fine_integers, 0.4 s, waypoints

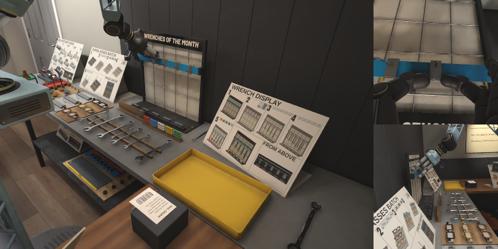R 780 -19 1158, 76 -10 -64, 13 99 0, 17, tips 0 -22 157, 30 99 174, 0 18 160, -30 99 174. Camera -171 -827 1437, 75 46 -48, 53 -84 3
78028,-1915,115789,1478,22631,-726,1695,0,-2190,15716,3034,9924,17394,0,1836,16028,-3034,9883,17402

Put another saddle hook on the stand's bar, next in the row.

78057,-1920,115785,1476,22633,-723,3367,0,-3194,15806,3034,11771,16286,0,2527,16018,-3034,12019,16101
